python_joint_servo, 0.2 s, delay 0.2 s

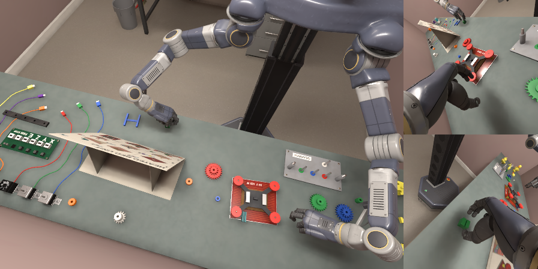R joints 87 61 -85 69 93 -103 -119, 326 -440 46, 1 0 -100, -23 97 0, 44, tips 15 17 124, 24 76 125, 6 77 125, -10 40 66, -21 39 60. L joints 25 69 -56 35 88 -96 -98, 585 199 114, 0 0 -100, 23 97 0, 54, tips 15 -12 124, 24 -81 125, 6 -81 125, -10 -40 66, -21 -39 60. Torso joints 622. Base. Camera 789 -143 921, -45 -12 -88, -32 95 3
right.servo_j([1.524, 1.065, -1.488, 1.211, 1.629, -1.790, -2.076])
right.gripper.move(0.044)
right.move_thumb(0.015, 0.017, 0.124)
right.move_index(0.024, 0.076, 0.125)
right.move_middle(0.006, 0.077, 0.125)
right.move_ring(-0.010, 0.040, 0.066)
right.move_little(-0.021, 0.039, 0.060)
left.servo_j([0.435, 1.212, -0.985, 0.613, 1.534, -1.677, -1.703])
left.gripper.move(0.054)
left.move_thumb(0.015, -0.012, 0.124)
left.move_index(0.024, -0.081, 0.125)
left.move_middle(0.006, -0.081, 0.125)
left.move_ring(-0.010, -0.040, 0.066)
left.move_little(-0.021, -0.039, 0.060)
torso.move(0.622)
base.move(0.000, 0.000, 0.000)

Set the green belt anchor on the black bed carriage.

right.servo_j([1.519, 1.034, -1.503, 1.177, 1.599, -1.764, -2.110])
right.gripper.move(0.033)
right.move_thumb(0.014, 0.022, 0.124)
right.move_index(0.024, 0.070, 0.125)
right.move_middle(0.006, 0.070, 0.125)
left.move_little(-0.021, -0.039, 0.059)
